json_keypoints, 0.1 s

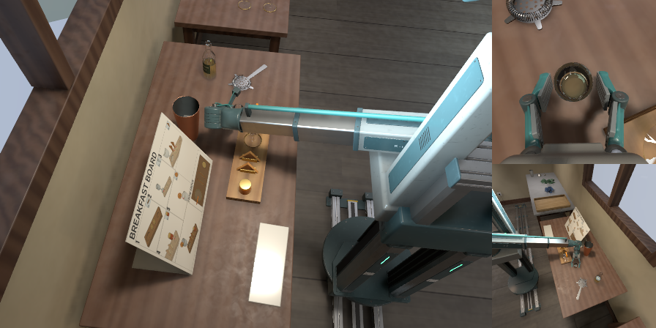R 327 680 849, 68 -30 -67, -41 -91 0, 58. Base. Camera -611 608 2046, 51 1 -86, 10 -99 4
{"arm": {"points": [245.5, 715.9, 929.1, 342.8, 715.5, 848.7, 310.8, 644.0, 848.3]}, "base": [0.0, 0.0, 0.000]}

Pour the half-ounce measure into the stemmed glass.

{"arm": {"points": [245.5, 715.7, 929.3, 337.3, 703.0, 848.8, 316.2, 656.2, 848.5]}, "base": [-0.1, 0.0, 0.000]}
